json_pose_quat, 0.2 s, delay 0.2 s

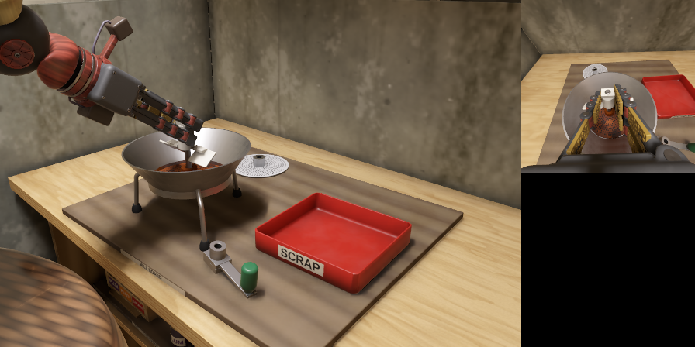R 560 87 178, 76 -29 -58, -35 -93 0, 25. Camera -39 -300 405, 84 35 -40, 38 -93 -2
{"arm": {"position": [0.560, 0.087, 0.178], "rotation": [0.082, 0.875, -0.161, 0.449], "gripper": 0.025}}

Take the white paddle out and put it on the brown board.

{"arm": {"position": [0.560, 0.088, 0.244], "rotation": [0.081, 0.875, -0.161, 0.449], "gripper": 0.014}}
